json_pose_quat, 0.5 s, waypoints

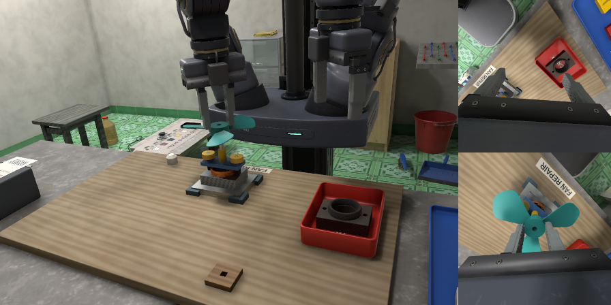R 458 -1 164, 0 0 -100, -70 72 0, 36. L 426 213 199, 0 -1 -100, 74 67 0, 100. Base. Camera 1042 335 386, -80 -44 -40, -44 89 -9
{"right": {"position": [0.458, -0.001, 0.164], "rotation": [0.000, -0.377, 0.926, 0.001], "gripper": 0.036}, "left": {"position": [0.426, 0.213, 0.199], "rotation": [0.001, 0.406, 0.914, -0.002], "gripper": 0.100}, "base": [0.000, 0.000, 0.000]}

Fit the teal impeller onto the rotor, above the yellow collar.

{"right": {"position": [0.457, -0.002, 0.141], "rotation": [0.001, -0.378, 0.926, 0.000], "gripper": 0.025}}
